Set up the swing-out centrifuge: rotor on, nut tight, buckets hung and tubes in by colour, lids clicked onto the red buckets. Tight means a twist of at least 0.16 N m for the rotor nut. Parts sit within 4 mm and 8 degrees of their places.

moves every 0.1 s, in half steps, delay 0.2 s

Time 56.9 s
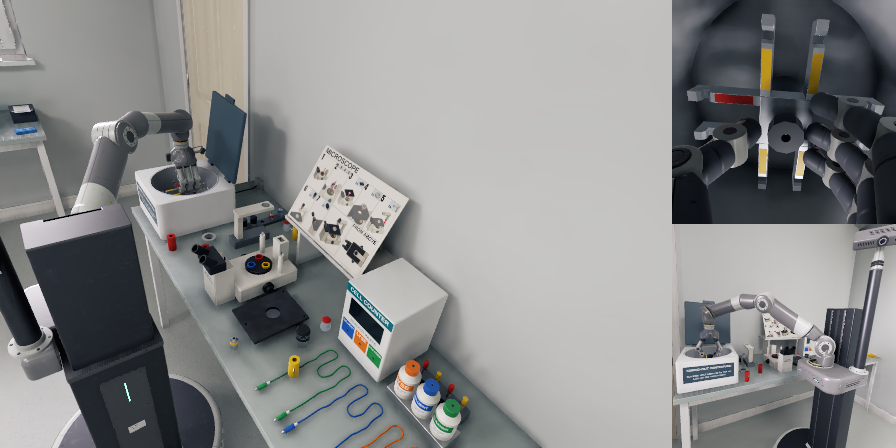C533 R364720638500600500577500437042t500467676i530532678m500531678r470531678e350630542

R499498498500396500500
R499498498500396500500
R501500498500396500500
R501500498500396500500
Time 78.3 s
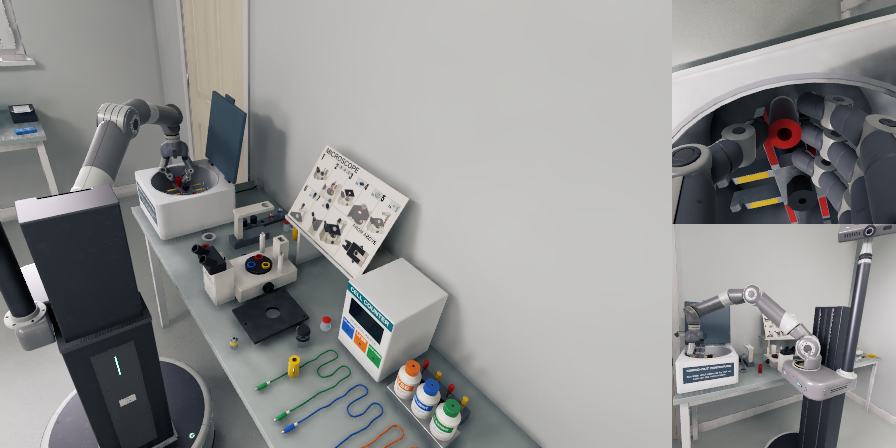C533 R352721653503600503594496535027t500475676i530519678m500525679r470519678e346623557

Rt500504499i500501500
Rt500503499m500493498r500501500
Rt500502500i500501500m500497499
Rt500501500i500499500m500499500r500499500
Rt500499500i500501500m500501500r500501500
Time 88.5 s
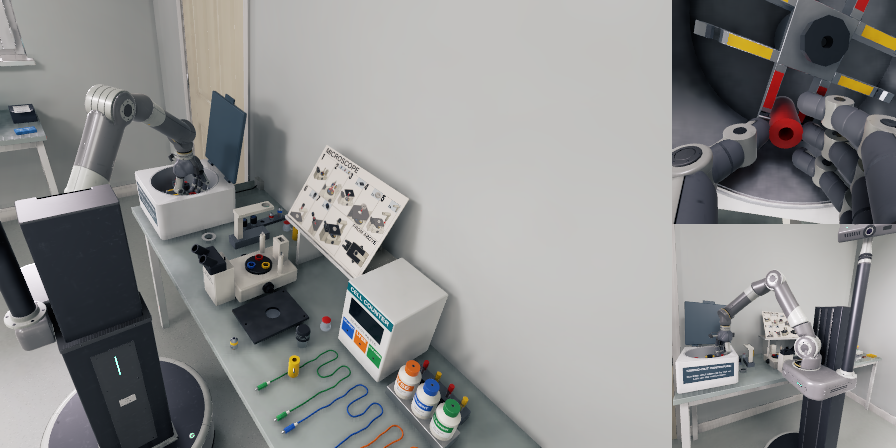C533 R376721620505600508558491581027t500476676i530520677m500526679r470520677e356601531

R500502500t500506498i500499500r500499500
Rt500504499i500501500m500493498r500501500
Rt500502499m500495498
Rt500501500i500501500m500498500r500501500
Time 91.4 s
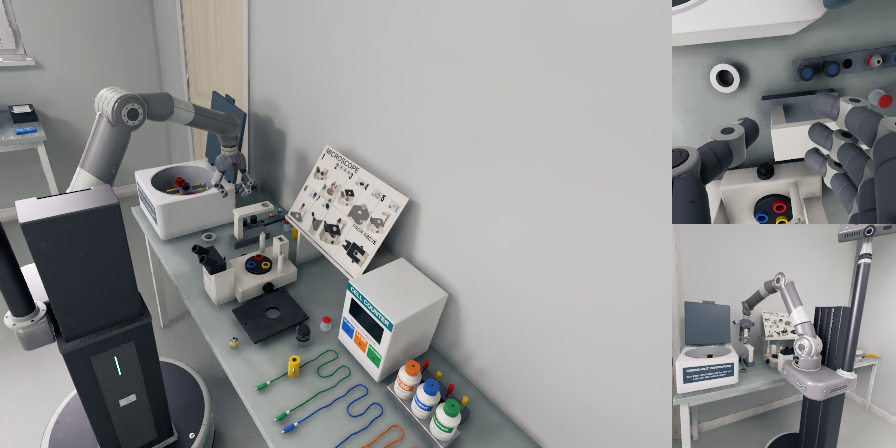C533 R432702602504600507591493541046t500464676i530534678m500534678r470533678e371601524

R608500501502528501500
R609502505502528501500
R609510511502528499500
R608520516502528499500e573576530
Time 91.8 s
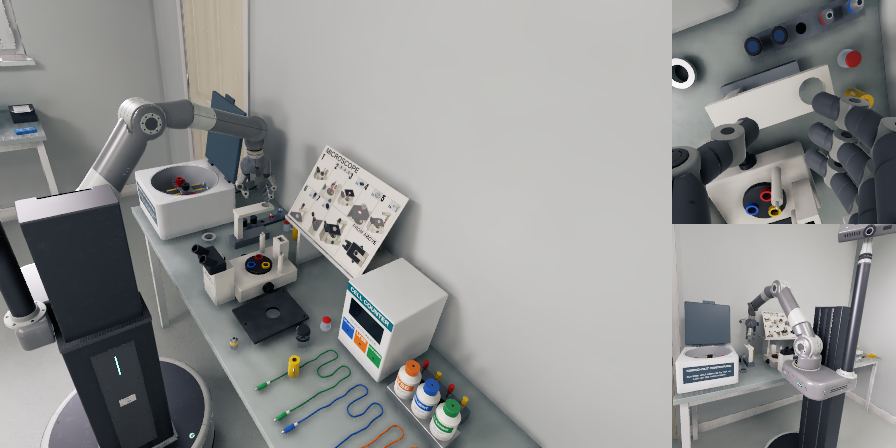C533 R456702602504600508598495519046t500464676i530534678m500534678r470533678e383611531

R603542519504526499500e575588531
R599562520504524499500
R583578523502520499500
R566590521502516499500
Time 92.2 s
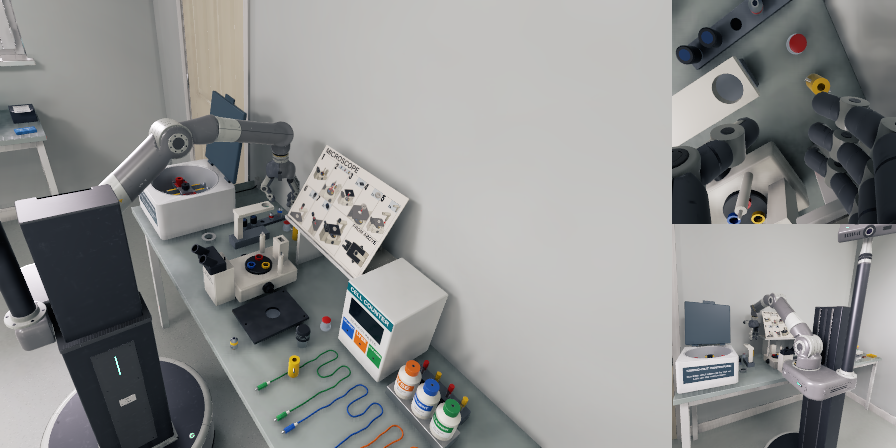C533 R479711606504600508600496499046t500464676i530534678m500534678r470533678e400632538

R543590513504512499500
R519582507
R503558503
R500534500
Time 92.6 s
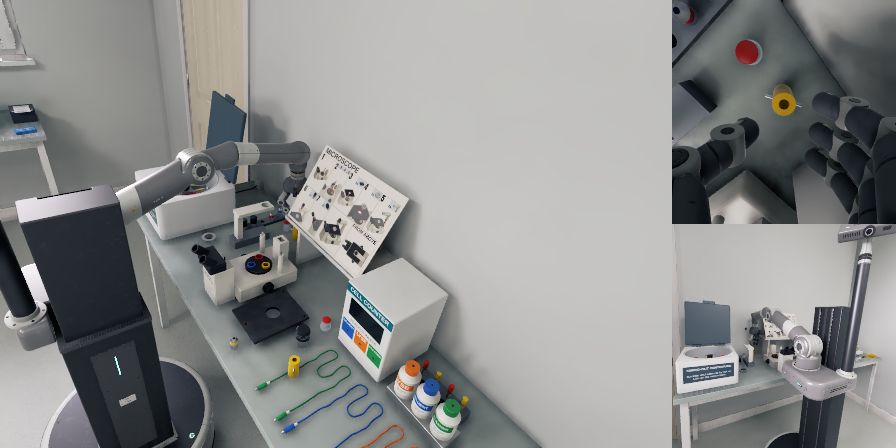C533 R489728609504600508599497490046t500464676i530534678m500534678r470533678e408651542

R500512500499500498500
hold
hold
hold
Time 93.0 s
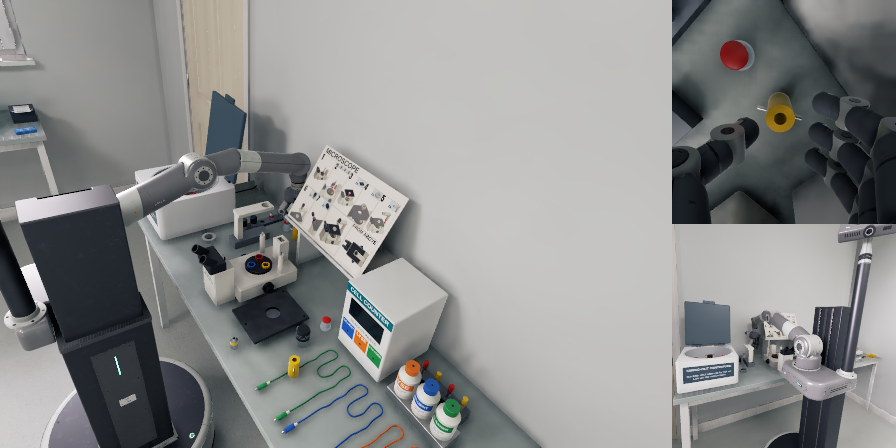C533 R489734609505600508599496490046t500464676i530534678m500534678r470533678e408651543

R496506501500492500500
R492514502500486500500
R494526502500490500500
R499532502
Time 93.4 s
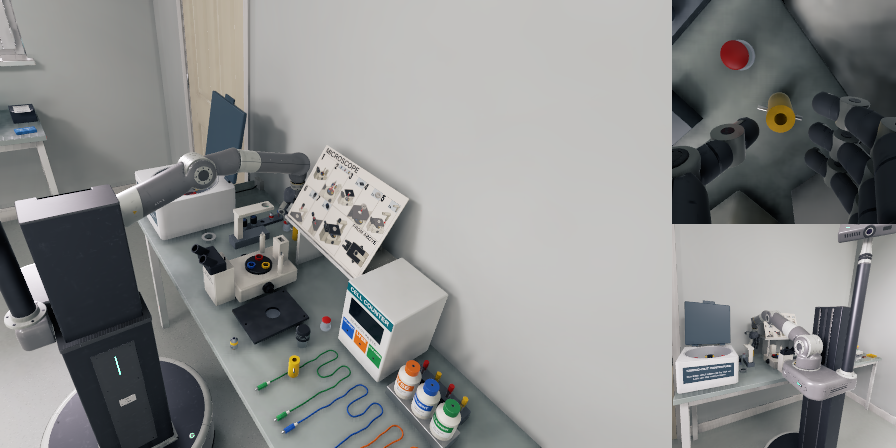C533 R488736609505600508600495495046t500464676i530534678m500534678r470533678e408651543

R499528502500498500500
R501518502
hold
R500502500
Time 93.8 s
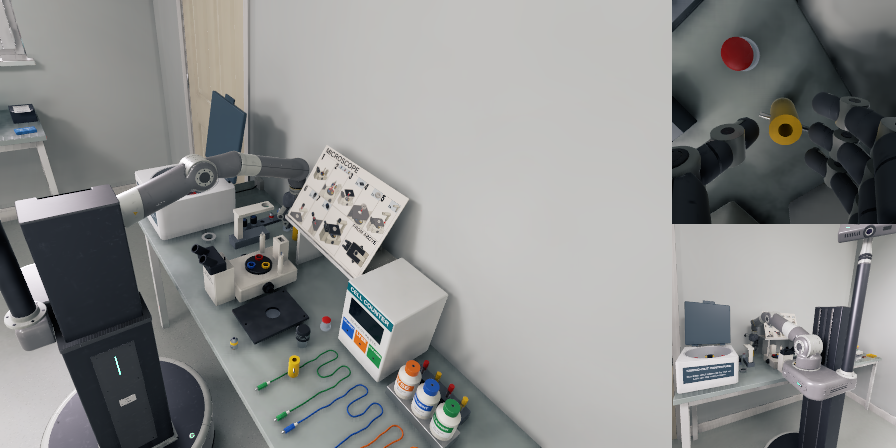C533 R488741610505600508600496498046t500464676i530534678m500534678r470533678e409654543

Rt500504500i500495500m500495500r500495500
Rt500512500i500488500m500488500r500488500
Rt500502500i500499500m500499500r500499500
Rt500504499i500498499m500498499r500498499
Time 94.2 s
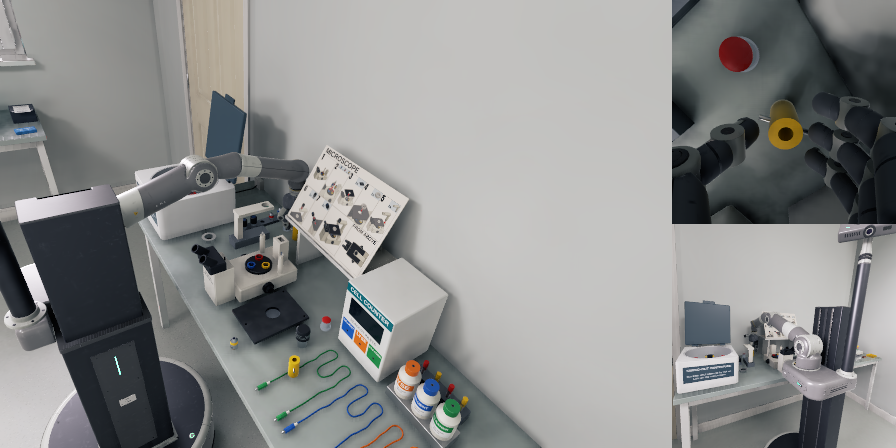C533 R488742610505600509600495498038t500468676i530529678m500529678r470529678e409654543

Rt500508498i500496499m500496499r500496499
Rt500511497i500493498m500492498r500492498
Rt500503500i500496500m500496500r500496500
Rt500498501i500502501m500500501r500502501
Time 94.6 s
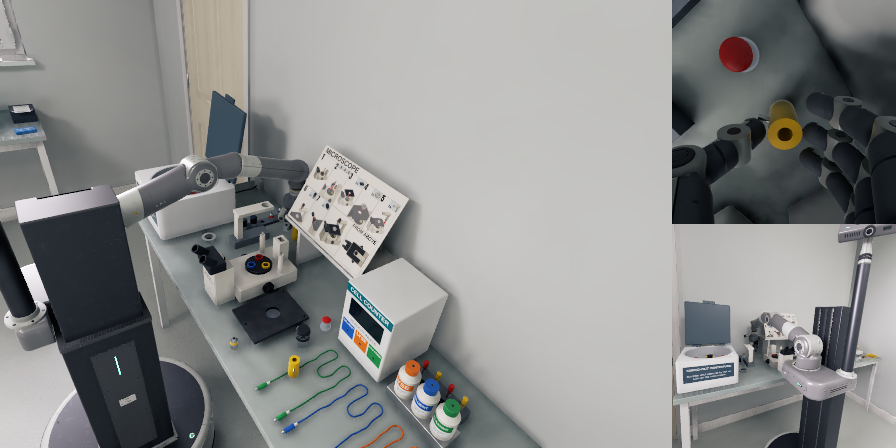C533 R488742610505600509600495498028t500475675i530524677m500526678r470524677e409654543

Rt500501500i500501500m500498499r500501500
Rt500506498i500498499m500496498r500499499
Rt500508497m500495498r500497499
Rt500507498
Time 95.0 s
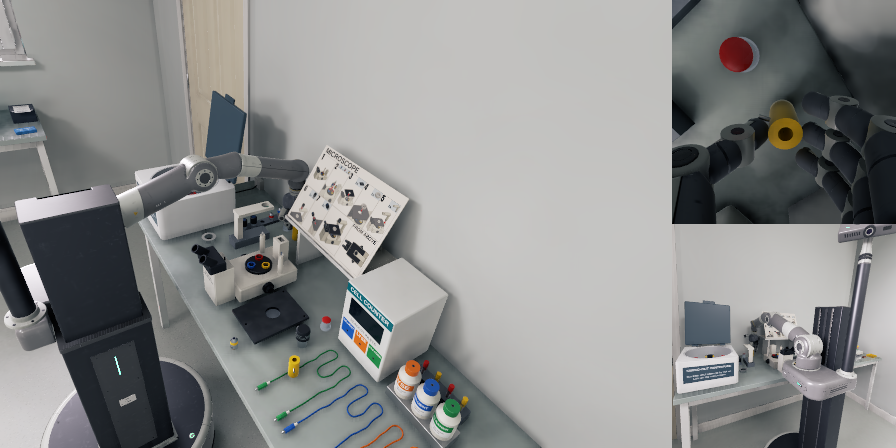C533 R488742610505600509600495498028t500475675i530524677m500526678r470523677e409654543

R500498500i500498500m500494499r500498500
Rm500493499r500498500
Rt500505499i500498500m500492498
R500496500t500508498i500497500m500490498r500497500
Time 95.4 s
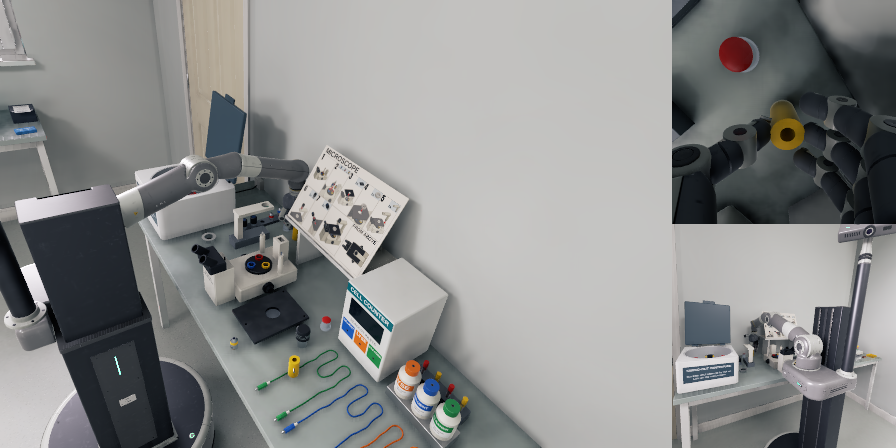C533 R488742610505600509600495498027t500477674i530521677m500527678r470520677e409654543

R499484498t500515494i500494498m500486496r500494498
R498466499t500517494i500494498m500485496r500493498
R496442495t500516494i500495498m500483495
R496424495t500513496i500498500r500498500
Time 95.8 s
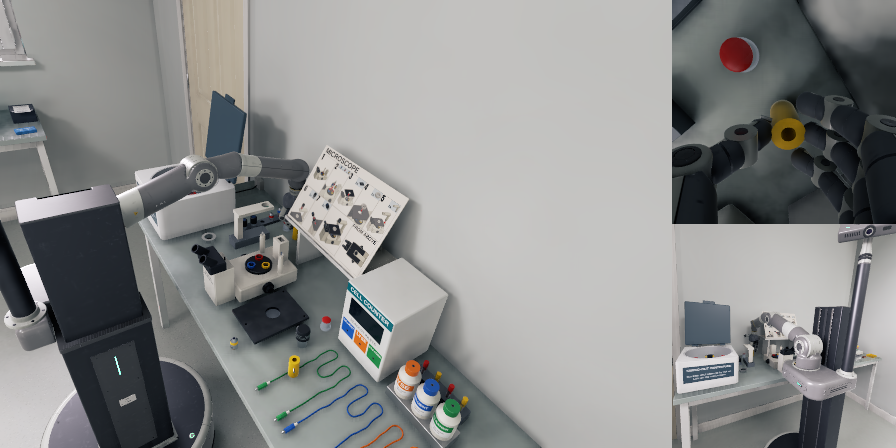C533 R488739610505600509600495498026t500478674i530517676m500527678r470516676e408652543

R496410495t500510497i500500501m500486497r500500501
R492404494500498500500t500508498i500502501m500487497r500502501
R472398487500486500500t500505498i500503501m500488497r500503501
R449394481500474500500t500502499i500504501m500490497r500504501
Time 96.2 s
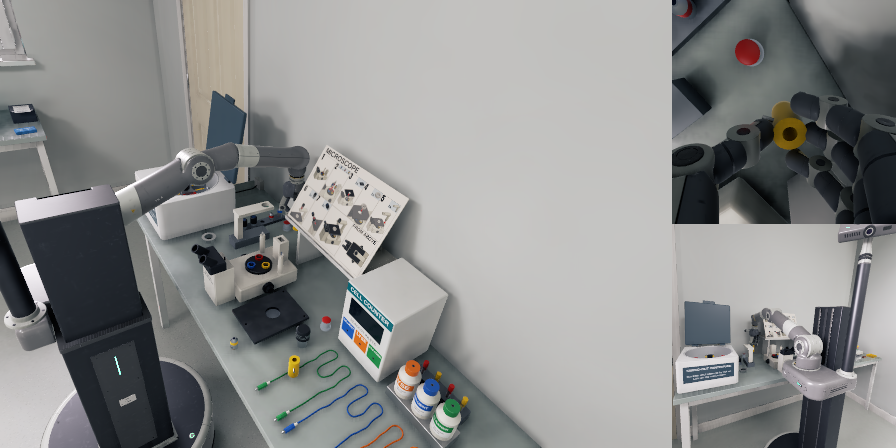C533 R487720609505599509600495498026t500479675i530515676m500528679r470514676e406644541

R425400477500462500500t500501500i500504502m500491498r500505502
R413412477499452502500t500501500i500504501m500492498r500504501
R402416477499446502500t500501500m500491498e445410451
R389412481498438501500m500493498e439414446
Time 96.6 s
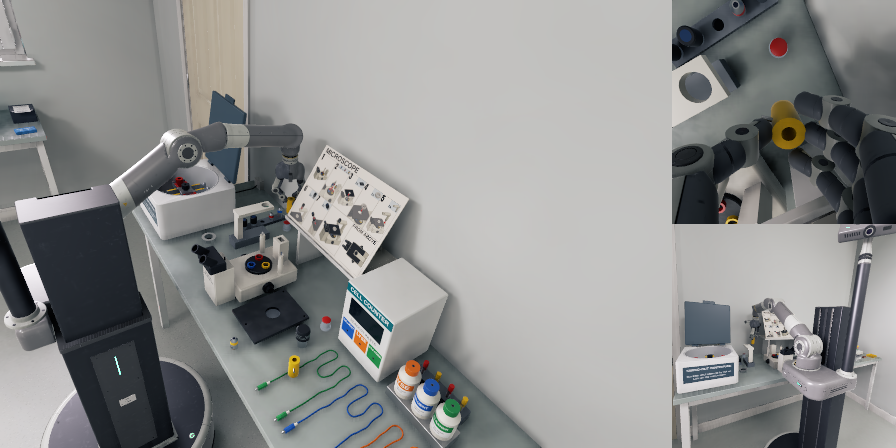C533 R472698604503599511597495525027t500477676i530519677m500527679r470519677e395622534

R378416486498432501500m500492498e437424451
R377440497498428501500t500504498
R384470507497428503500t500505498i500499500
R389490518497428503500t500506498r500499500
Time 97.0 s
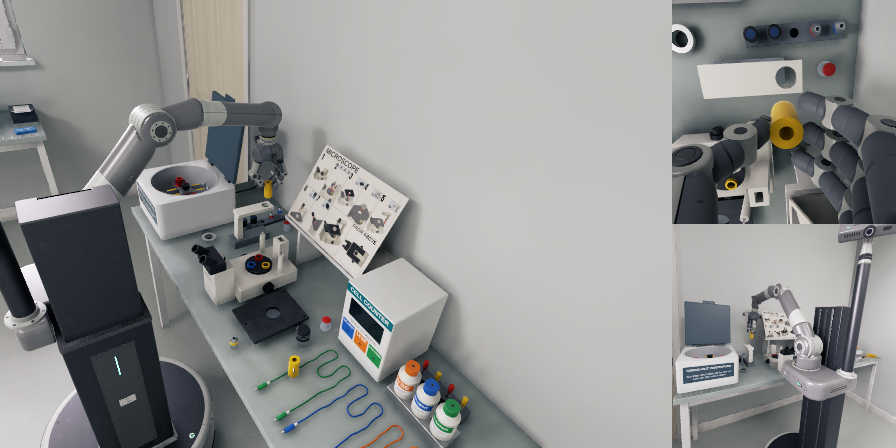C533 R447681601499599511573494568027t500476676i530521677m500526679r470520677e381605522

R392498528498428501500t500507498i500498500m500492498
R394502536498428501500m500491498r500498500
R398500545499428502500
R403502556499430502500m500492498
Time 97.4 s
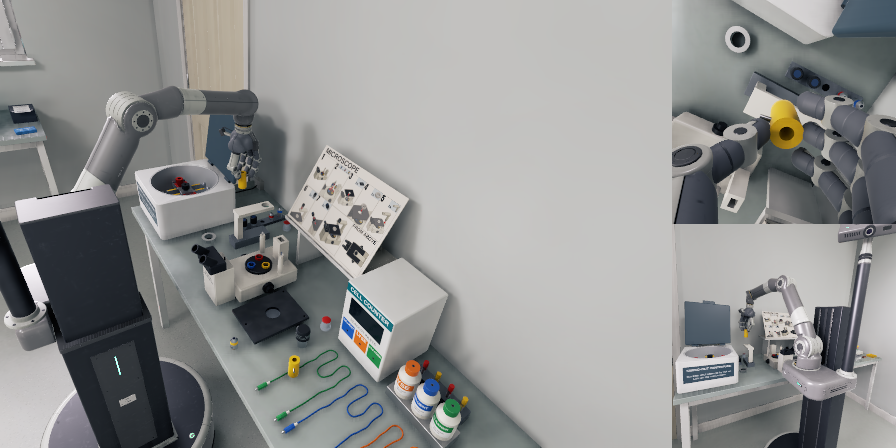C533 R423680606494600507526495596026t500476676i530519677m500526679r470519677e373600520

R408502565500430500500t500504499r500501500
R409502575500430500500t500503499i500501500m500493498
R413506584501430502500t500502499r500502500
R419524595501430502500i500502500
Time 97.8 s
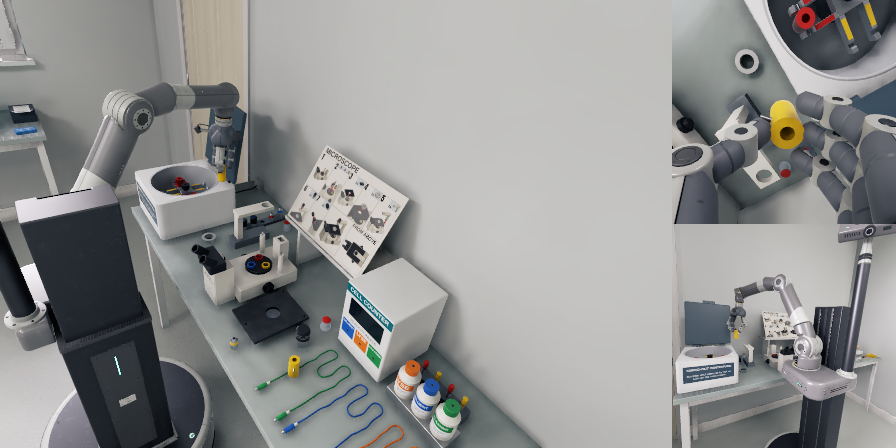C533 R405680618491600503479495598027t500476676i530519677m500526679r470518677e371604528

R424548600500432500500e504570588
R432574598500438500500t500505499i500499500m500492498r500499500e500584591
R447588585502450499500t500508498i500498500m500491498r500498500
R468588557502468499500t500509497m500491497r500497499
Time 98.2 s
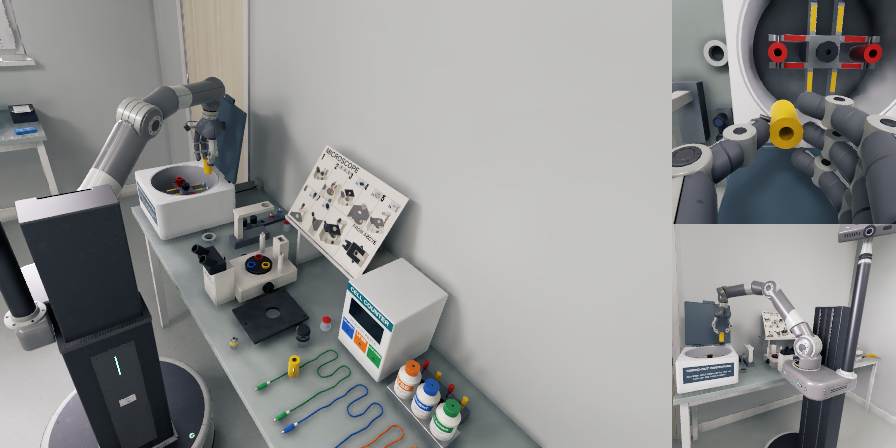C533 R387687639490599497433496574027t500475676i530520677m500526679r470520677e371619547

R485570527502484501500t500507498r500498500
R498542507t500505499m500492498r500500499
R502520499t500503499i500501500r500501500
Rt500503499m500493498r500502500
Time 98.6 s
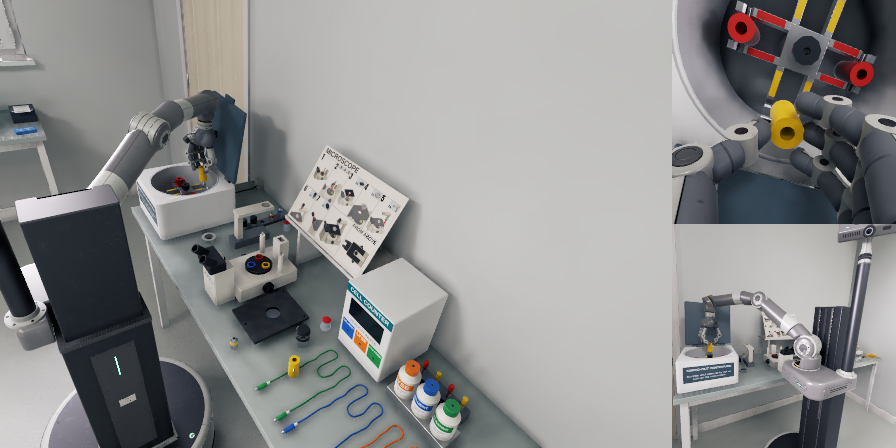C533 R381706649491599495419495558026t500477676i530518677m500526679r470517677e371629556

R500500500t500502499i500502500r500502501
hold
Rt500504499m500492498
R500500500t500506498i500499500m500492498r500499500
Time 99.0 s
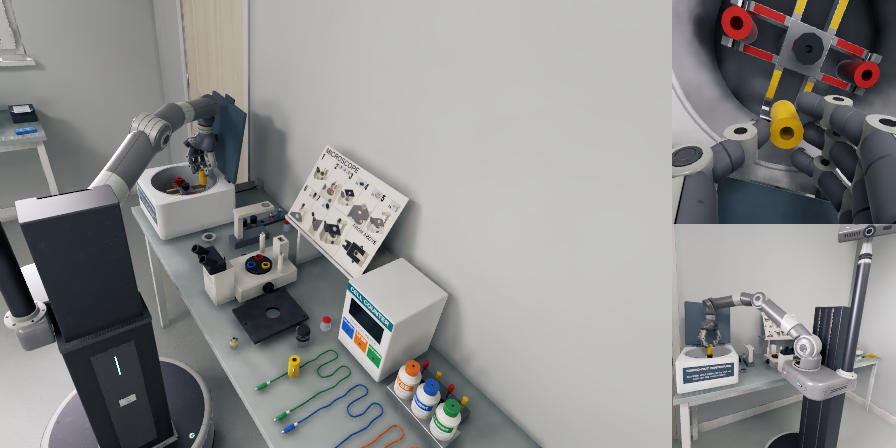C533 R381706649491599496419495558027t500476676i530520677m500526679r470519677e371628555

R502502501t500507498i500498500
R505510503m500492498
R502520501i500499500
R500526500498500501500t500505499m500492498
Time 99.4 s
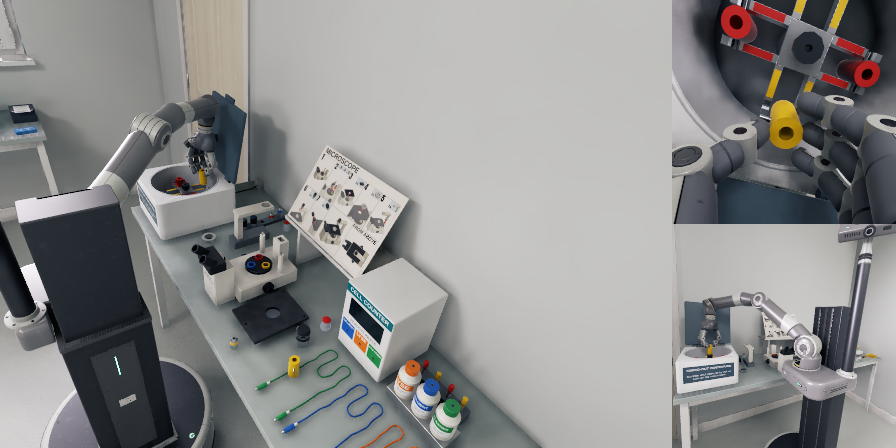C533 R381707650491599496419495558026t500476676i530519677m500526679r470519677e371629556

R500530500t500504499i500501500m500493498r500501500
R501534502t500503499
R500534500t500502499i500502500m500494498
R500530500
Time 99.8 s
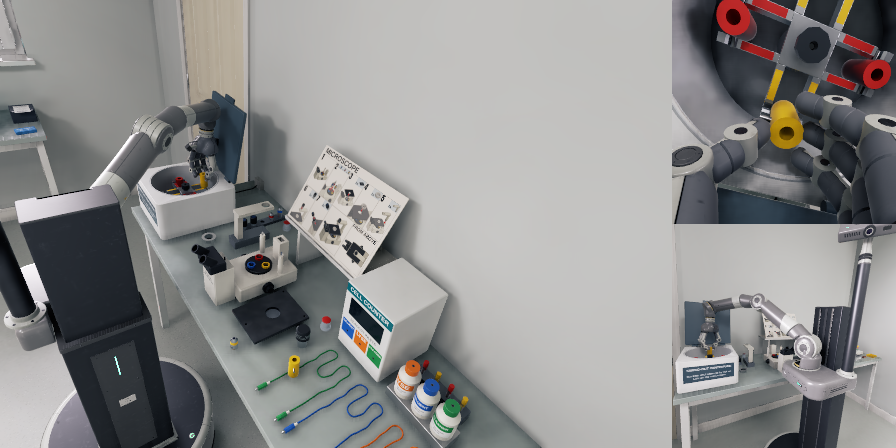C533 R381714650490599495419495558027t500476676i530519677m500526679r470519677e372631557

R499528498t500503499m500493498
R500522500t500506498i500499500m500493498r500499500
R500512500t500508498i500498500m500492498r500498500
R500506500
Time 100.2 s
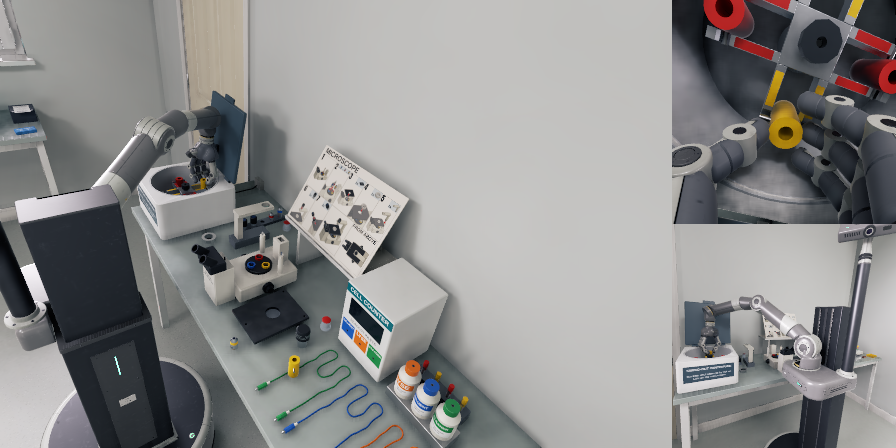C533 R381720650490599495419495558027t500475676i530520677m500525679r470519677e373633558

Rt500507498
Rt500505499m500492498r500501500
Rt500503499i500501500m500493498
Rt500502499r500502500
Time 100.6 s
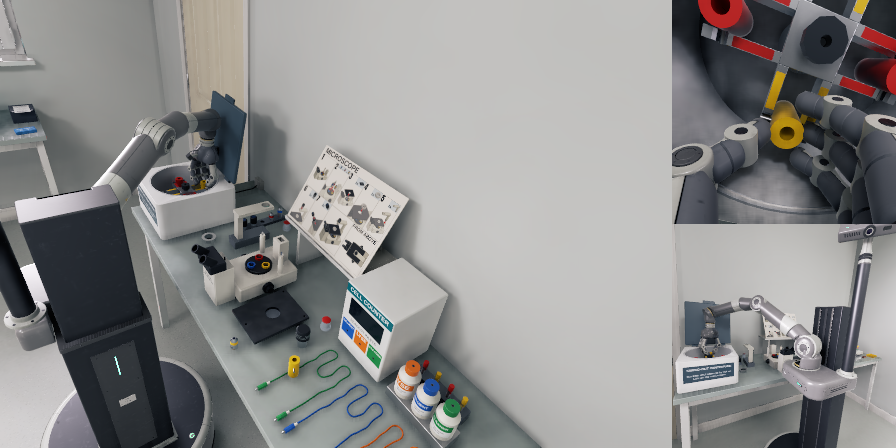C533 R381721650491599495419495558026t500477676i530519677m500526679r470518677e373633558

Rt500501500m500496499r500501500
Rt500501500i500499500m500499500r500499500
Rt500499500i500501500m500501500r500501500
Rt500498500i500502500m500503500r500502500
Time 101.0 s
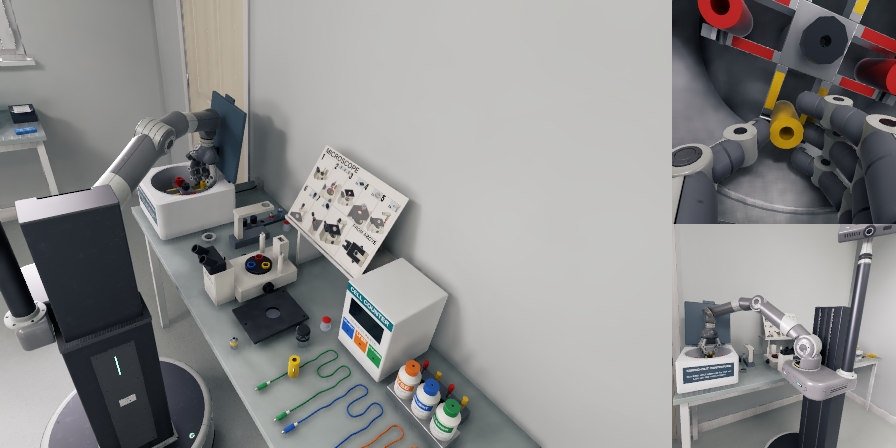C533 R381721650491599495419495558028t500476676i530519677m500527679r470519677e373633558

Rt500496500i500504500m500503500r500504500
Rt500493500i500507500m500505499r500508500
Rt500489500i500509500r500510500
Rt500490500i500508501m500502499r500508501
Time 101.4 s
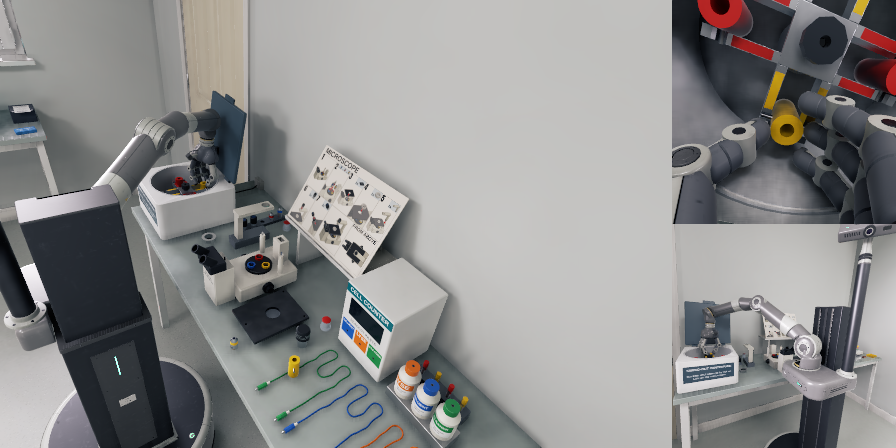C533 R381721650491599495419495558034t500473676i530523677m500530679r470523677e373633558

Rt500496500
Rr500502500
R499496498t500501500m500499500
R501488498i500501500r500501500
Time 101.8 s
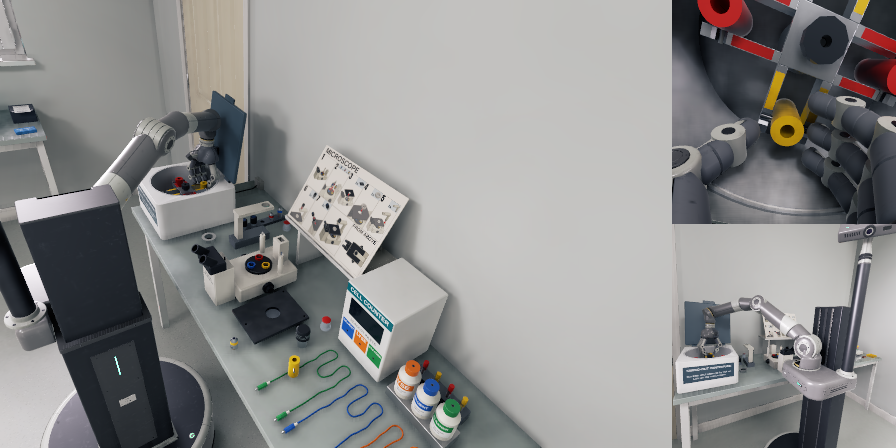C533 R381721650490599495419495558044t500465676i530530678m500532678r470530678e373633558

R508470485500506500500t500499500i500503500m500501500r500503500
R521440463502518499500
R535416438502532499500
R545410417500542500500e510416418
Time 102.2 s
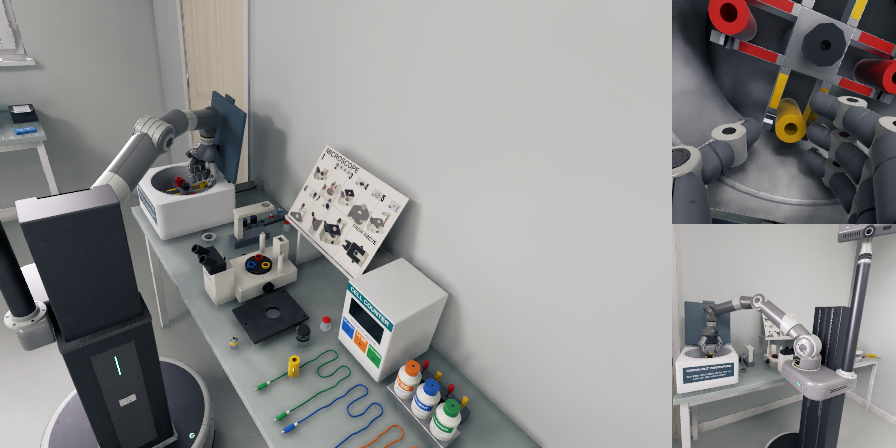C533 R384714646490599496423495563044t500465676i530533678m500532678r470533678e373627553

R553430406500546500500
R556458403500550500500
R556480401498550499500
R554494402498550499500
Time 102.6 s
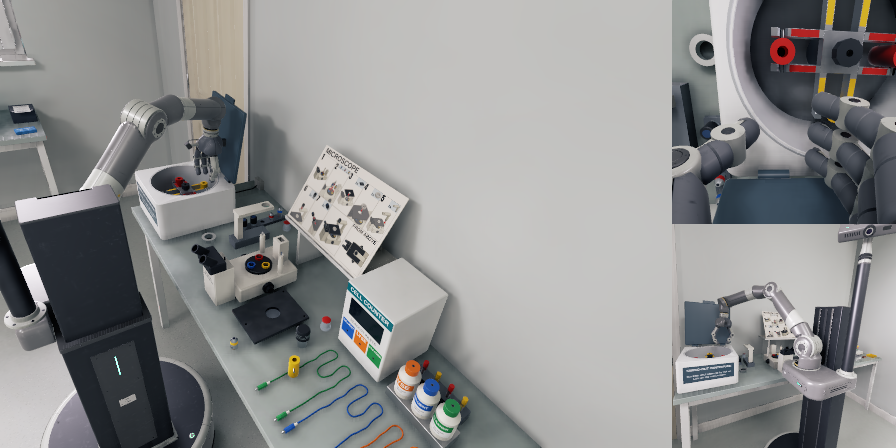C533 R395699627490600501449494586045t500465676i530533678m500533678r470533678e374609534

R554500404498550501500
R556500401498550501500
R556500403499548498500
R554500404499548498500
